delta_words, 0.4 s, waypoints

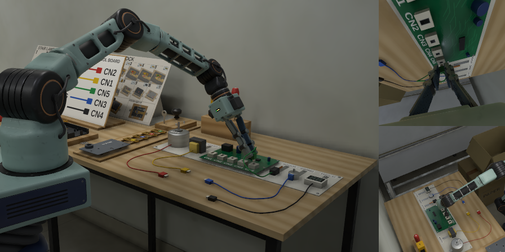R 190 432 1283, 45 81 -37, 64 0 77, 15. Base. Camera 496, 0 27 96, 100 -1 0

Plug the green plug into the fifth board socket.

R left 1 down 10 near 1 tipaway 0 close 15
